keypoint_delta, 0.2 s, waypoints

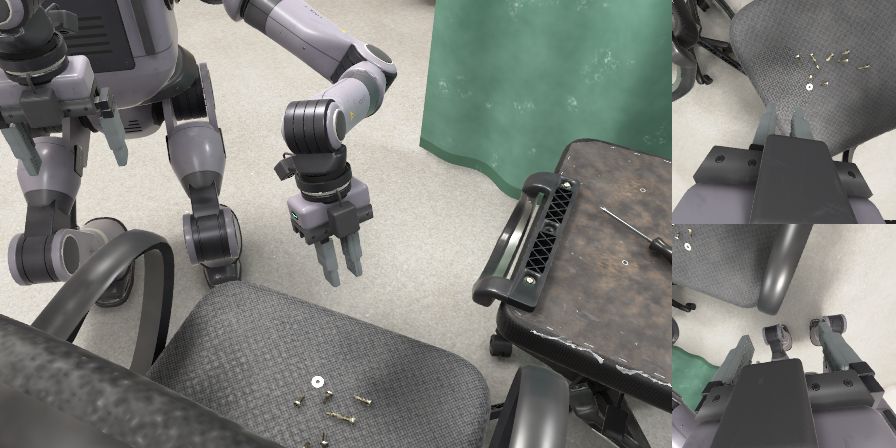R -319 442 528, 0 100 0, -98 0 -18, 94. L 10 592 470, 17 95 -27, -87 1 -50, 24. Camera 1224, 0 73 68, 100 0 0

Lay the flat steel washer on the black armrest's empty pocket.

R500500500 L483533465512494489510495493
